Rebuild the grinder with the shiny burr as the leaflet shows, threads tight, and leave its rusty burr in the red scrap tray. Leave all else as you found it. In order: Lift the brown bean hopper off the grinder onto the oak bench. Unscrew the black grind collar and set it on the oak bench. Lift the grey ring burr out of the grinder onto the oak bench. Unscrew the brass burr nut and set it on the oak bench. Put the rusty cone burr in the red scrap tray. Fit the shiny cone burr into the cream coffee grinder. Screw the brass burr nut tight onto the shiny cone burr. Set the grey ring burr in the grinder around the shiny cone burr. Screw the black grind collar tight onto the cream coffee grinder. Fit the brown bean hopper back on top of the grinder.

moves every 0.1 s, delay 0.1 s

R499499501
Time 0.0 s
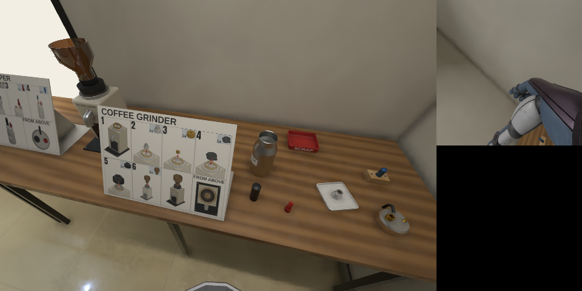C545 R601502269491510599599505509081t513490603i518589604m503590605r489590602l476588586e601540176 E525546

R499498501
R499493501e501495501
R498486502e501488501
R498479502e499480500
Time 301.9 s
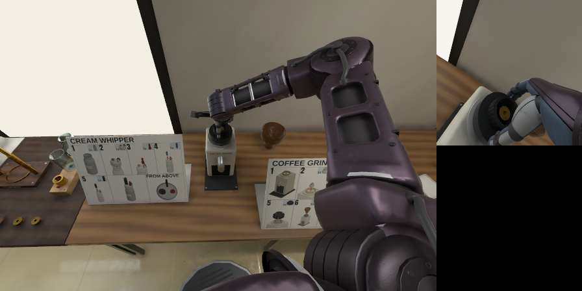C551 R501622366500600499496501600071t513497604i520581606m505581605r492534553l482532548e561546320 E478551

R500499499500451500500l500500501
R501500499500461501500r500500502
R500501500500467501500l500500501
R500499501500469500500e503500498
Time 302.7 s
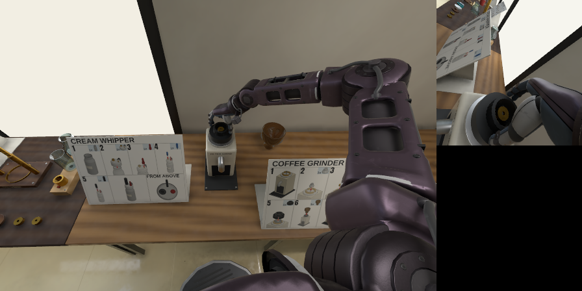C551 R502623366501600500413501550071t513498604i520581606m505581605r492534556l482533550e568551317 E478551

R499500498500455500500
R499499499500447500500
R499499499500441500500e451516516
R498499498500446501500
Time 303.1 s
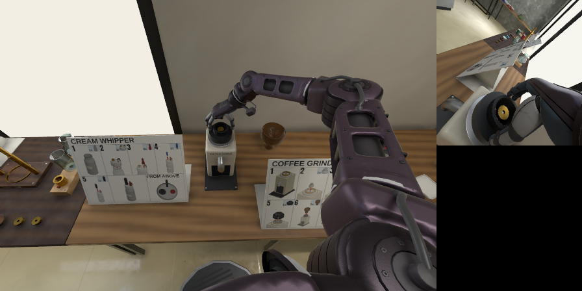C551 R502623367501600500400501494071t513498604i520581606m505581605r492534556l482533550e562561320 E478551

R498499498500467501500
hold
R501499498501498499500
hold
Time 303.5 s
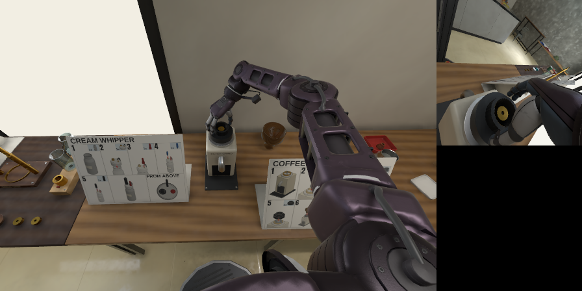C551 R502622366499600499415499447071t513498604i520581606m505581605r492534556l482533550e548563323 E478551

hold
Rt500503500i500499500m500498500
Rt500506500i500496500m500495500
Rt500506500m500495500
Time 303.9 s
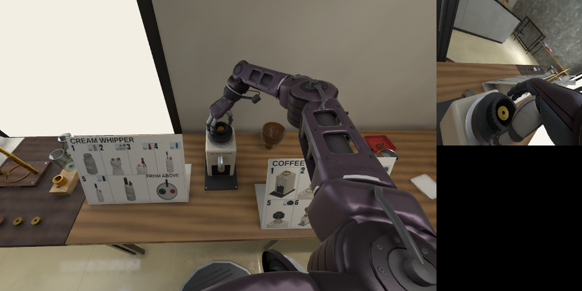C551 R502622366500600500415500447068t513499604i519580606m505580605r492534556l482533550e548563323 E478551

Rt500506500i500496500m500495500
Rt500506500i500496500m500495500
Rt500506500i500496500m500495500
Rt500500501i500496500m500495500
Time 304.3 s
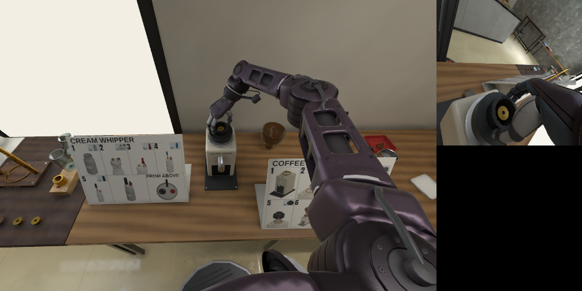C551 R502622366500600500415500447056t513506604i519575606m505573605r492534556l482533550e548563323 E478551

Rt500499500i500496500m500499500
Rt500502500i501500500
Rt501517499i500495500m500494499r499500499l500500499
Rt502529495i499489499m500487497r500500497l500500498
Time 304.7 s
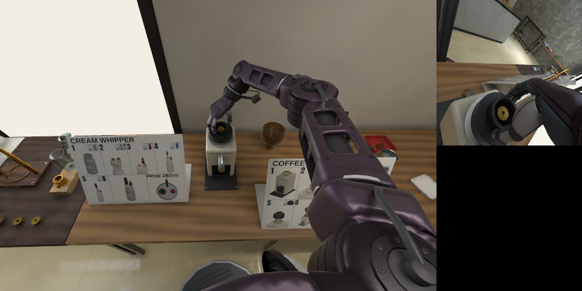C551 R502622366500600500415500447055t513505605i520573605m505572605r492534556l482533550e548563323 E478551

Rt503535492i499484498m500483496
Rl501500498
R499499498500515499500t503534492i499482498m499481496r500500498l501501498
R499499498500536499500t503534491r500500498
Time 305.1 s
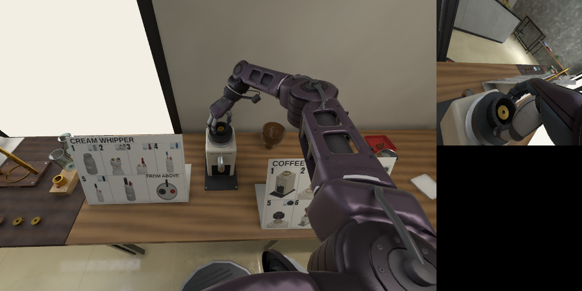C551 R502622366501600500412501452050t512508605i521571605m505571605r492534552l483533547e550563323 E478551

R500499498500551500500i498483498m499482496r500500498l500500498e551487486
R500500498501555501500t504535491m500483496r500500498l500500498
R499499499501550501500
R499499498501542501500r499500498l500500498
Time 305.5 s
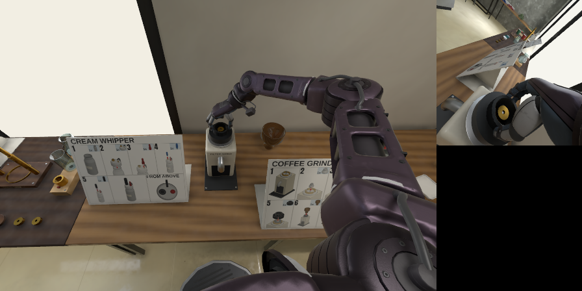C551 R502623366501600500402501520050t512508605i520571605m505571605r492534550l482534545e566558318 E478551

R498500499500536501500
R498500498499534501500e498471500
R498500498499532500500t505535491r500501499l500501499e496479501
R498500498500530500500e501497499
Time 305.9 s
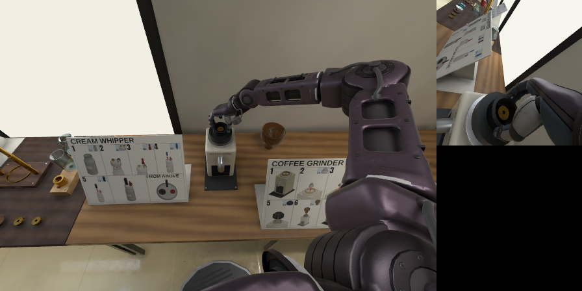C551 R502623366500600500422501562050t511508605i520571605m505571605r491534548l482534544e567548317 E478551

R498500498500531500500e505514498
R498499499500538500500
R498499500500548499500
R498499500501554499500t508534491i498483498r500501499
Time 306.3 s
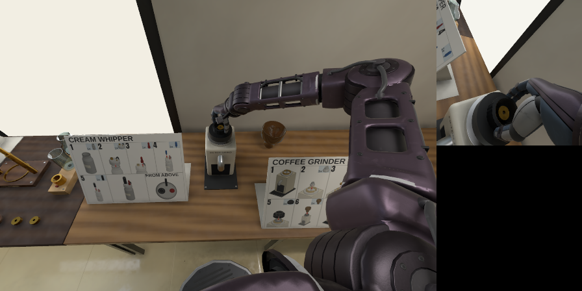C551 R502621366500600499453501589050t511508604i520571605m505571605r492534548l482535543e568550317 E478551

R498500500501557500500e468506513
R498500500500557500500e457494515
R498500500500557499500
R497500500500557499500
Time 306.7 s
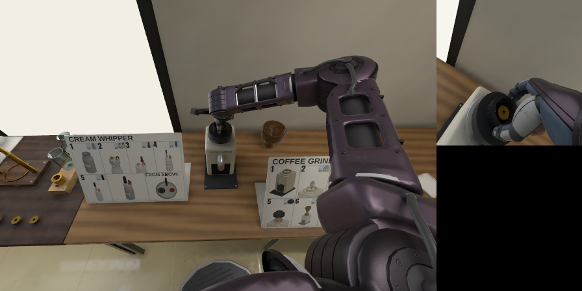C551 R502622366499600500537501593050t513508604i520571605m505570605r492535547l482535543e552552323 E478551

R498500500500557499500e433469507
R499500500500557499500e428467502
R499500501500556498500e433480496
R499500501500542499500e452493495
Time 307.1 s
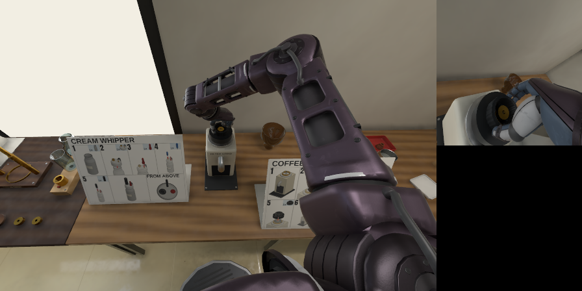C551 R502623366500600500591500542050t514508604i520571605m505570605r492535547l482535543e528543325 E478551

R498499501500521500500
hold
hold
Rt504532493i498485499m500485497r500501500
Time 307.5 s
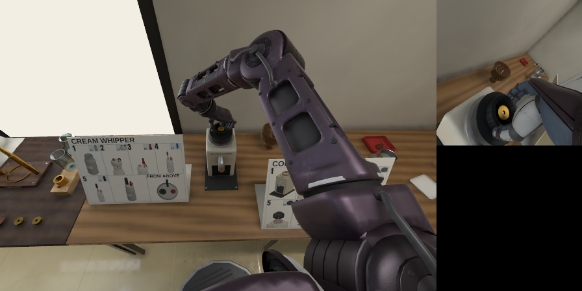C551 R502623366500600500597500525050t513508604i520571605m505570605r492535547l482535543e522542324 E478551

R499500501500498499500t502515499i499493500m500493499
R499500501500491499500t500499500i500501500m500501500r500499500
R499500500500482500500t500497500i501502500m500502500r500499500
R499500500500465500500t500496500i501505500m501505500
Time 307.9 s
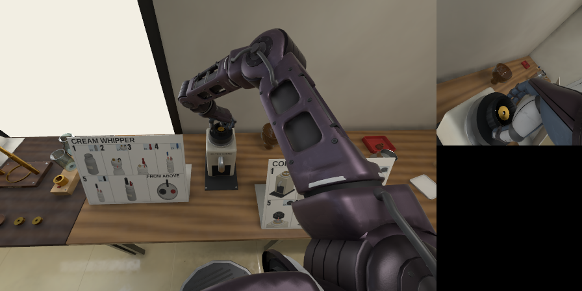C551 R502623366500600501595500532054t513506604i519572605m504572605r492535547l482535543e523541324 E478551

R500500499499451500500t500488499i500512500m501512500r500500502l500499502e537490501
R499499497499442500500i500509500r500499505l500499504e556502501
R499498497500440500500t500495500i500503500m500504500e568517499
R499498499501440500500t500501500i500498500m500499500e571526494
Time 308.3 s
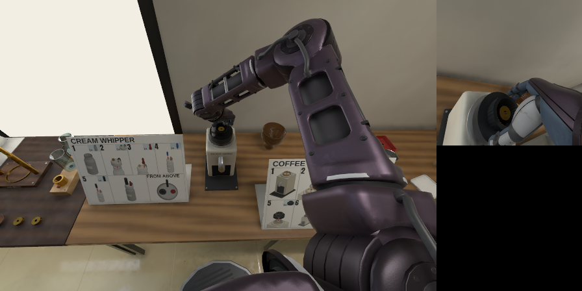C551 R502623366500600499545501589075t513495604i520583606m505583605r492534551l482533546e543540324 E478551

R499498500501441500500r500500502l500500501e568530489
R500498500501441500500l500500501
R501499500501443500500r500500502l500500501e543514485
R500499499500452500500r500500502l501499503
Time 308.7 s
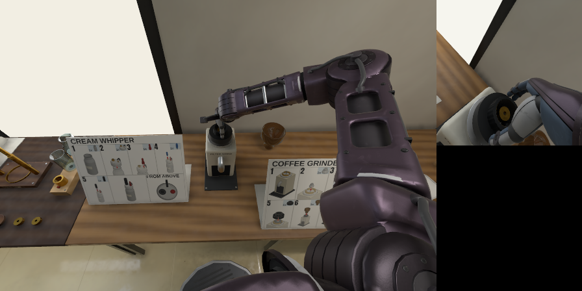C551 R501623366501600500466501594071t513497604i520581606m505581605r492534553l482533548e564548319 E478551

R500499500500461501500r500500502
R500499500500467501500l500500501
R500500501500469500500e502499499
R500499501501470500500
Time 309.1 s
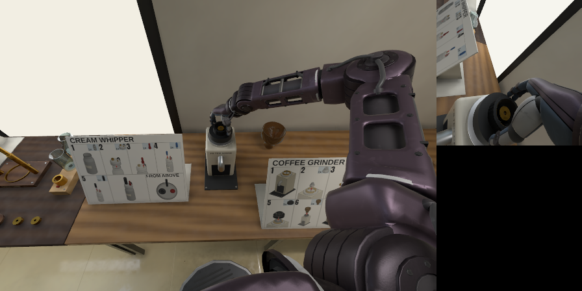C551 R502622366501600500425501567071t513497604i520581606m505581605r492534555l482533550e567547317 E478551

R500499500501470500500l500500501
R500499499500469500500
R499500499500465500500
R499500499500456500500
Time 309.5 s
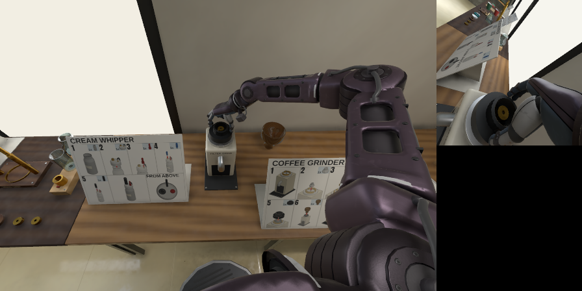C551 R502622367501600500404501529071t513497604i520581606m505581605r492534555l482533550e567555318 E478551

R499500498500448500500e469521511
R498499498500442500500
R498499498500445501500
R498500497500465500500
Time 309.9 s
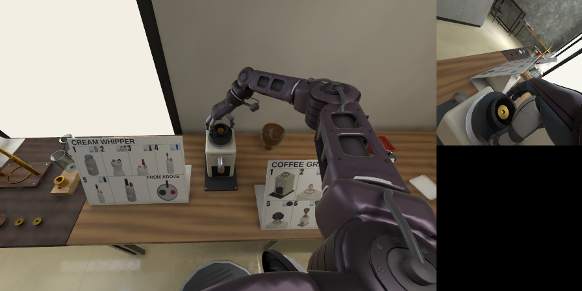C551 R502624366500600500406500466071t513497604i520581606m505581605r492534555l482533550e557563321 E478551

R500499498500486500500
R502499498501497499500
hold
hold
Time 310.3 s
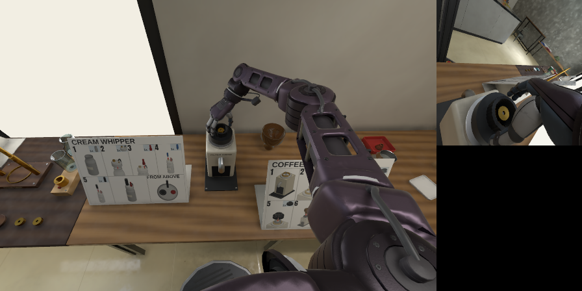C551 R502624366499600500415499447071t513497604i520581606m505581605r492534555l482533550e547565323 E478551

Rt500503501m500499500
Rt500507501i500496500m500495500
hold
Rt500504500i500496500m500495500
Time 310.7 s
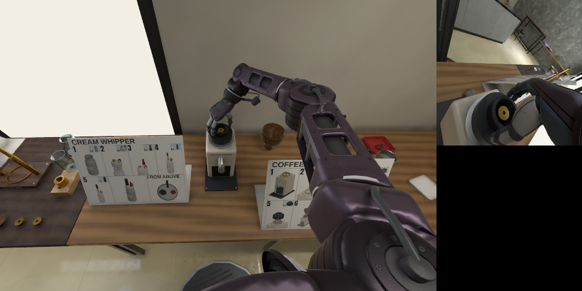C551 R502624366500600500415500447064t513502605i520579606m505578605r492534555l482533550e547565323 E478551

Rt500503500i500496500m500495500
Rt500503500i500496500m500495500
Ri500496500m500495500
Rt500503500i500496500m501500500
Rt500498500i500496500
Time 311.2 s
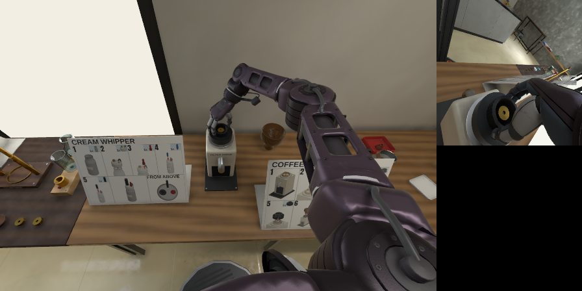C551 R502624366500600500415500447055t513506605i520573606m505573605r492534555l482533550e547565323 E478551

Rt500507500i500497500m500495499l501500499
Rt501524497i499489500m499487498r500500498l501500498
Rt503538491i499481498m499480496
Rt503540489i499480497m499480495r500500497l500500498
R499499499500513500500t503540488i498478496m500478494l500500498
R499500499500533500500m500477494r500500498
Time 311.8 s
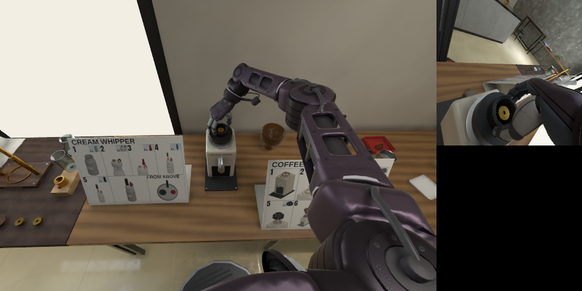C551 R502624366500600500413500451050t513508605i520571606m505571605r492534553l482533548e549565323 E478551

R500499499500548500500t503541487r500500498l501500498
R500499499501553500500m499478494r500500498e546484486
R499499500501550500500
R499499499500544501500r500500498l500500498
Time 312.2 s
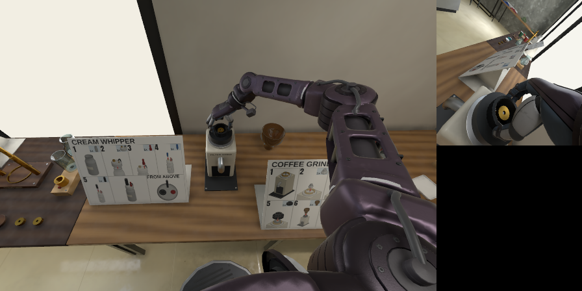C551 R502624366501600500400501508050t513508605i520571605m505571605r492534551l483533546e563562319 E478551

R499499500500538501500
R499499499500535500500
R499499499500534500500r499501498l500501499
R499499499500533501500
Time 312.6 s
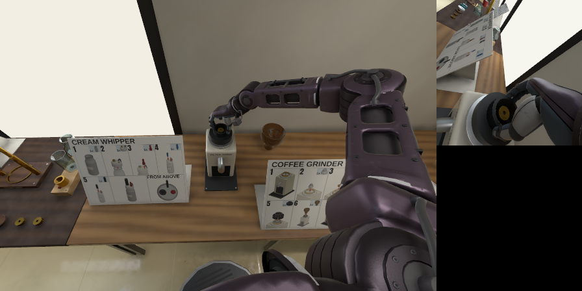C551 R502625366501600500421501561050t513508605i520570605m505571605r492534549l482533544e569552317 E478551

R499500499500537500500
R499499499500544500500
R499499500500551500500r500501499l500501499e485508507
R499499500501554501500
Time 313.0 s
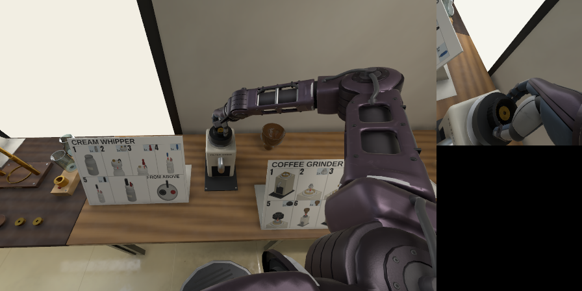C551 R502624366501600499467501594050t512508605i520570605m505571605r491535547l482534543e566554318 E478551

R499499500501553500500e469505512
R500499499500547500500e466497512
R500500499500543500500
R501500499500540500500t513541488r500501500
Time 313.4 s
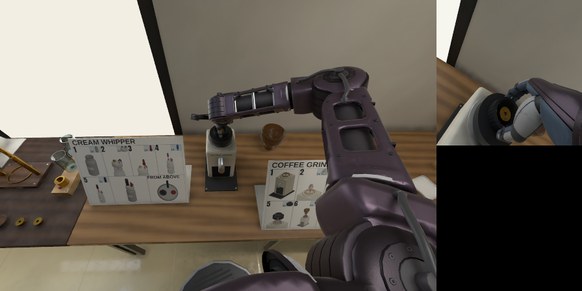C551 R502625366500600500524500597049t504508604i522569605m506571605r492535547l482535543e558556322 E478551

R502499498500539500500t517541488
R502499498499540499500t522541488e451469506
R500498499500535499500e453471503
R498498499500521500500t522541487i495480496
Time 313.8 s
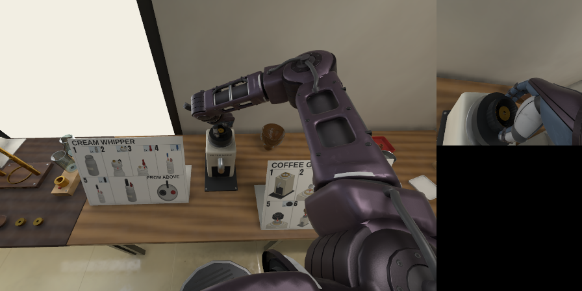C551 R502625366500600500572500569047t501509603i522569605m507570605r492536547l482535543e538547325 E478551

R499498499500509500500t524541487
Rt526541486i495479496m497478493
hold
Rt522536490i495484497m498482495
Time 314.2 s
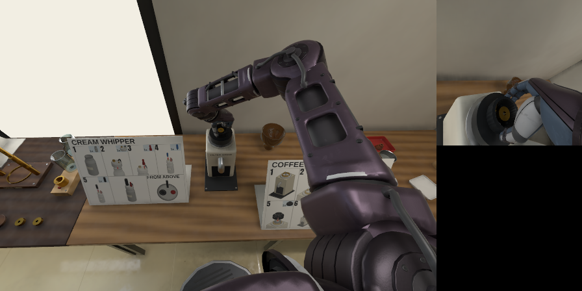C551 R502625366501600500576499565047t502509603i522569605m506570605r492536547l482535543e536546325 E478551

Rt520535492i495487498m499485497
Rt517515501i496501499m499494498r500498508l500499502
Rt516487502i495525494m499517497r499506534l502496518
Rt511465490i500535487m499534490r497541549l499514541
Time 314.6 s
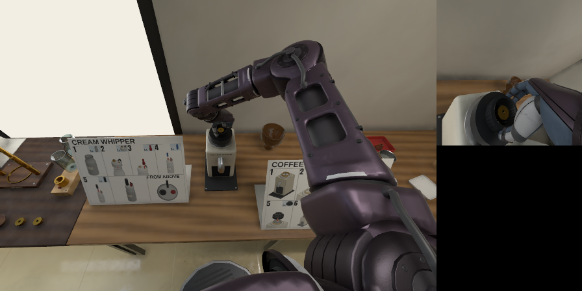C551 R502625366501600500577499564049t504509604i520572605m504570605r492534552l482534544e536546325 E478551

Rt504464486i499530488m499536488r498575531l494552538
Rt498475486i499515492r499569507l491574508
Rt499488491i498509495m500510495r500543491l492554490
Rm500506497l498523486
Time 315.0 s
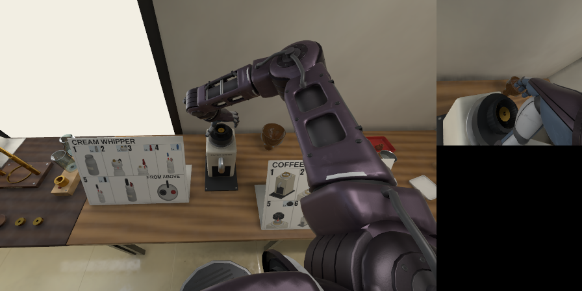C551 R502625366501600500578500563081t513471592i518607592m503607593r490607590l474598578e536546325 E478551

R499499498t500497497i500503497r500504497l500507493
R499497498l501504495
R499493499e500493499
R502485500501501500500e502486498
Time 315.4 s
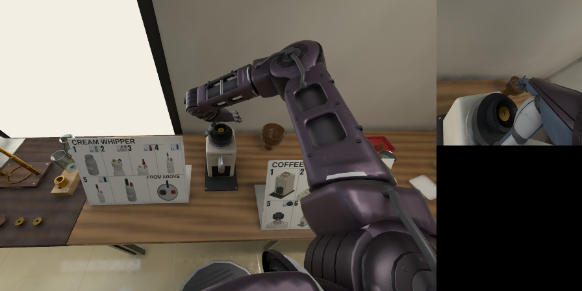C551 R502624366500600500578500563081t513469589i518610590m504611591r490611587l475604572e536546325 E478551

R506477501502502501500e505480497
R516472503505505502500e511472495
R526470506508508503500e518472493
R536477510511511504500e527481493
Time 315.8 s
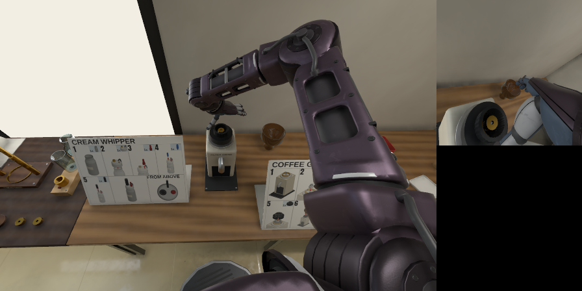C551 R508614368498600507581498558081t513469589i518610589m504611591r490611587l475604571e540536323 E478551

R542489512512513504500e531494494
R546505514513514504500
R547519514514515505500
R547527514514515505500
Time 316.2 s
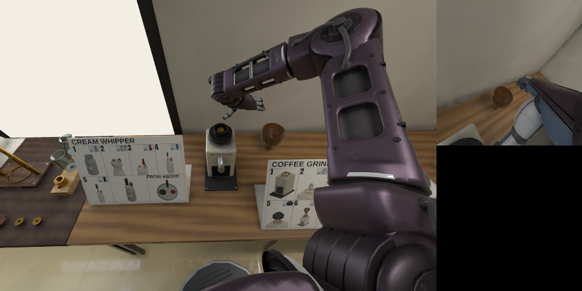C551 R525614375495597525591495541081t513469589i518610589m504611591r490611587l475604571e552536321 E478551

R547530514514515505500e528530498
R546530514514514504500e529536496
R547530514514514504500e529541493
R547530514515514505500e527543490
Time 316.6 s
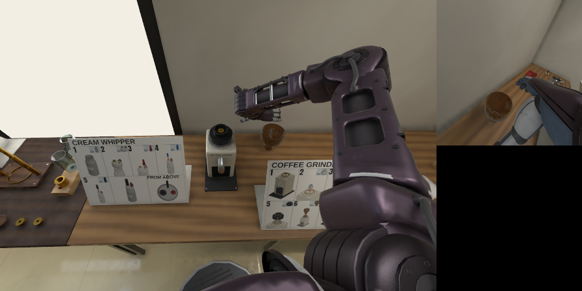C551 R544626381495590543598495521081t513469589i518610589m504611591r490611587l474604571e563550320 E478551

R546530514515514505500e522542489
R541528512513513504500e515538490
R534526510510511503500e510538490
R523521506507507502500e505530490
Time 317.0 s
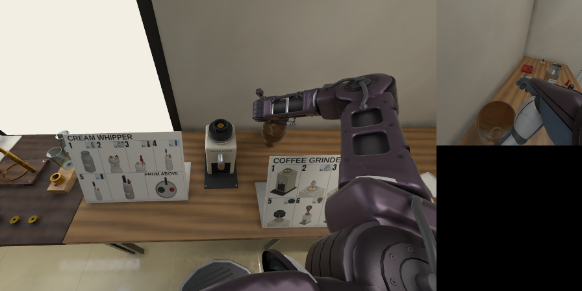C551 R561634387499581559600499503081t513469589i518610589m504611591r490611587l474604571e570563316 E478551

R513517502504504501500e501523493
R504509500
hold
hold
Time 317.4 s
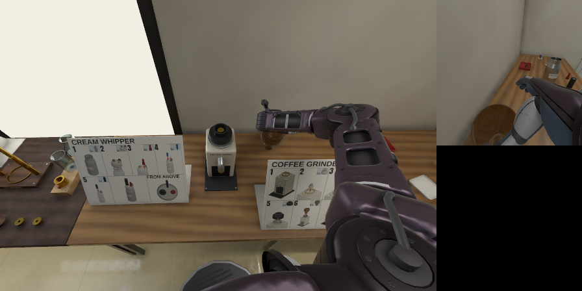C551 R565642388501579561600500499081t513469589i518610589m504611591r490611587l474604571e570571314 E478551

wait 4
R499499498
hold
hold
hold
R500503501
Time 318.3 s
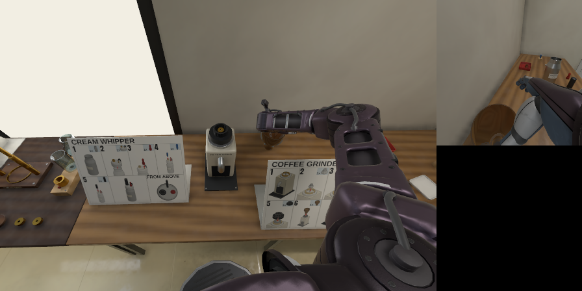C551 R565642388501579561600500500081t513469589i518610589m504611591r490611587l474604571e570571314 E478551

R500508504
R500518509
R501524512
R500526512e477526501
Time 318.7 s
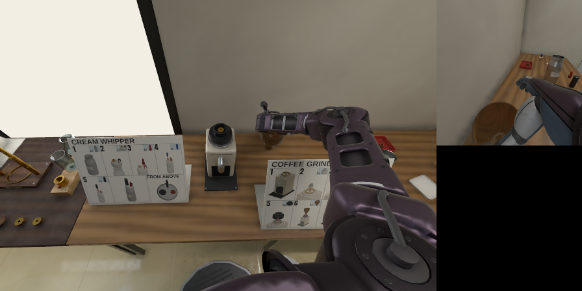C551 R565647391501579561600500500081t513469589i518610589m504611591r490611587l474604571e567574315 E478551

R500524510
R501521506
R500517504
R499515502
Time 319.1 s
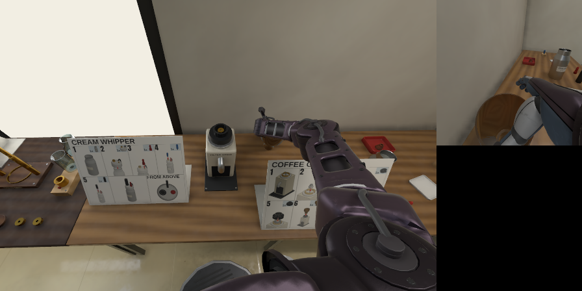C551 R565657395501579561600500500081t513469589i518610589m504611591r490611587l474604571e556585315 E478551

R499513502
R500509501
R500505500
hold
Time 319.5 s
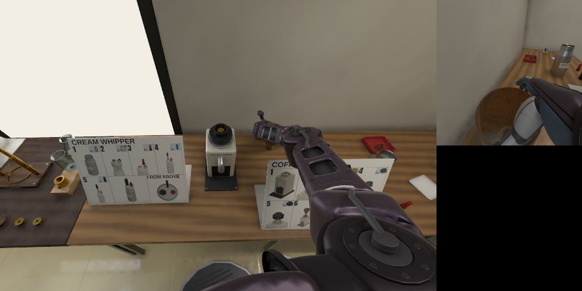C551 R565661396500579561600500500081t513469589i518610589m504611591r490611587l474604571e551589315 E478551

hold
R499499499
hold
hold
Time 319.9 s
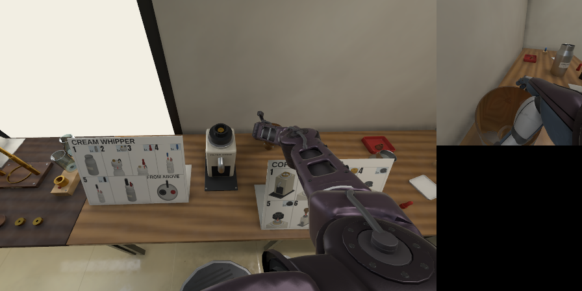C551 R565662396501579561600500500081t513468589i518610589m504611591r490611587l474604571e550590315 E478551

Rt500505505i500495505m500494505r500495504l502495505
hold
Rt500501502m500494505r500495504l501495505
Rt500498497i500494504m500494504r500495504l500495505
Ri500494504m500494504r500495504l500495504
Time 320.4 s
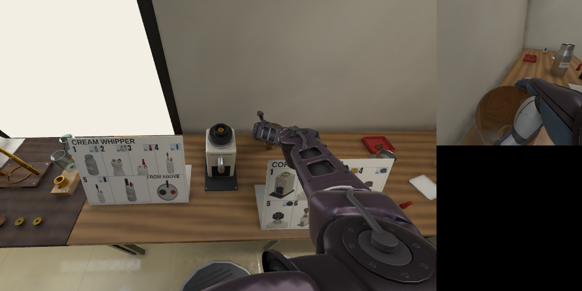C551 R565662396501579561600500500081t513471592i518605594m504605596r490606592l477597579e550590315 E478551

Ri500494504m500494504r500495504l500492506
Rt499503502i500499500m500500499r500494504l500500499
Rt499508506i499497501m500498499
Rt499513509i499494502m500497500
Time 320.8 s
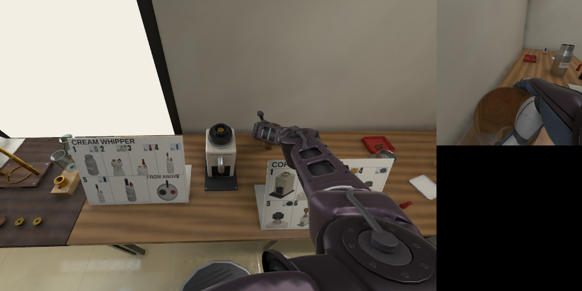C551 R565662396501579561600499500081t513469589i518601597m504600599r490600596l476591584e550590315 E478551

Rt500513508i499493503m500496501
R500499499t499512507i499492504m500495503r500498501l499501499
R500498499t499510505i499489505m500492504r500496503l499499501
R499496499t499510505i499488506m500490504r500495503
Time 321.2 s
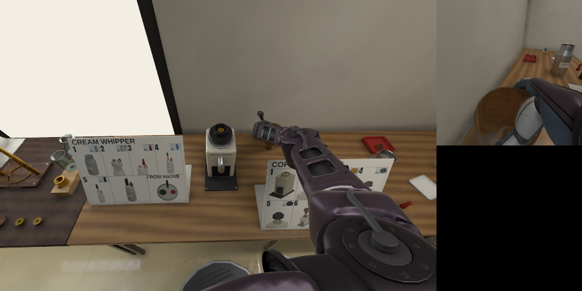C551 R565662396501579561600500500081t514479597i518599597m504600599r490598598l477592583e550590315 E478551

R499495499t499512504i500487505m500490503r500495503l500498501
R500495499r500496501
R500496498r500496501
R500496498
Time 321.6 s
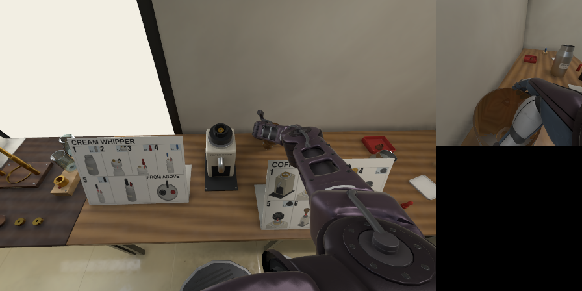C551 R565660396501579561600499500081t515481598i518598599m503598601r489595600l477589585e552588315 E478551

R500496499t497509503i499487505m501490503
R499496499
Rt496508503i499486505r501496501
hold
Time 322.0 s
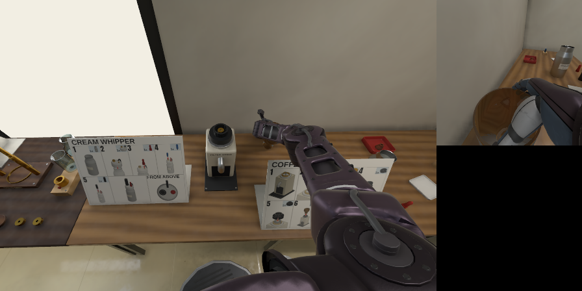C551 R565660396501579561600500500081t514481599i518598599m503598601r489595600l476589585e552588315 E478551

hold
hold
Rt497508503m501491502
R500498498
R501498498
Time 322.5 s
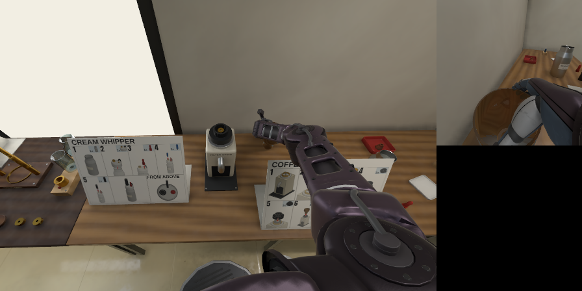C551 R565659396501579561600500500081t513480598i518598599m503598601r489595600l476589585e553588315 E478551

hold
R500499499t498507502
hold
hold
